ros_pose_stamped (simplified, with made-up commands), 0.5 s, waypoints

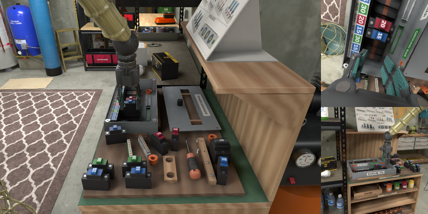R 712 -94 121, 1 0 -100, 91 -42 1, 48. Camera 471 -846 558, 38 77 -50, 90 -44 1
pose: {position: {x: 0.7121, y: -0.0944, z: 0.1207}, orientation: {x: 0.841, y: 0.541, z: 0.004, w: 0.001}}
gripper: {position: 0.0481}

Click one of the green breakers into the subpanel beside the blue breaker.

pose: {position: {x: 0.6493, y: -0.2883, z: 0.1216}, orientation: {x: 0.839, y: 0.544, z: -0.002, w: 0.000}}
gripper: {position: 0.0521}
